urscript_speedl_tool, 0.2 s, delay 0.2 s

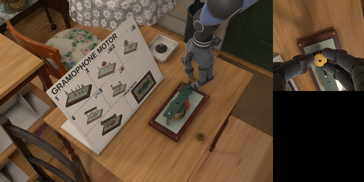R 182 765 603, 0 100 0, 51 0 -86, 15, tips 0 -19 176, 15 16 177, -15 20 178. Base. Camera 882, -3 81 58, 100 4 0

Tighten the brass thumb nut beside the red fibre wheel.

speedl(in_tool([-0.001, -0.001, 0.001, 0.00, 0.00, 0.00]), a=5)
rq_move(220)
set_thumb([0.000, -0.036, 0.008])
set_index([0.000, 0.026, 0.006])
set_middle([0.000, 0.034, 0.006])
set_base([0.000, 0.000, 0.00])
